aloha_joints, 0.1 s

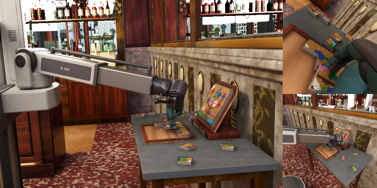R joints 30 79 220 45 -98 -109, 652 -188 50, 0 20 -98, 19 96 20, 41, tips 15 17 122, 24 73 123, 6 72 123, -8 29 65, -17 31 56. Torso joints 597. Base. Camera 313 -1484 410, 16 97 -16, 98 -17 -4
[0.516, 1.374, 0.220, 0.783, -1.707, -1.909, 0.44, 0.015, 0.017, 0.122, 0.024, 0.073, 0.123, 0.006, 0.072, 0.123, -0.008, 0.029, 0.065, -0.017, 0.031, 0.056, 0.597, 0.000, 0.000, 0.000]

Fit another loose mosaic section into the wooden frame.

[0.512, 1.372, 0.225, 0.787, -1.729, -1.932, 0.28, 0.016, 0.036, 0.117, 0.023, 0.063, 0.121, 0.005, 0.062, 0.120, -0.008, 0.029, 0.064, -0.017, 0.031, 0.056, 0.597, 0.000, 0.000, 0.000]
